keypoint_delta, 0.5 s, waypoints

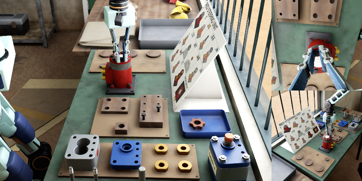R -64 559 1121, 0 100 1, -96 0 -29, 15. Base. Camera 1527, -1 53 85, 100 2 0

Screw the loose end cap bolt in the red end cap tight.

R506500506471500528527500470 B500500500
